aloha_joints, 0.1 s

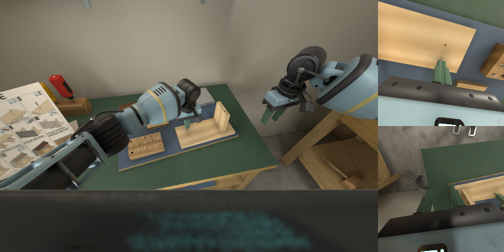R joints 85 54 -71 103 -96 99 -151, 448 -301 202, 0 1 -100, -32 95 1, 40. L joints 74 0 -71 54 58 -91 -111, 534 9 60, 3 3 -100, -31 95 2, 0. Torso joints 514. Base. Head 0 50. Camera 90 0 585, 64 0 -76, 0 -100 0
[1.300, -0.004, -1.244, 0.948, 1.010, -1.583, -1.943, 0.00, 1.477, 0.946, -1.246, 1.798, -1.671, 1.720, -2.641, 0.36, 0.514, 0.000, 0.000, 0.000, -0.001, 0.873]

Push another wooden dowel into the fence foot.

[1.311, 0.003, -1.270, 0.953, 1.030, -1.573, -1.933, 0.00, 1.489, 0.947, -1.239, 1.802, -1.668, 1.727, -2.638, 0.36, 0.512, 0.000, 0.000, 0.000, -0.001, 0.873]
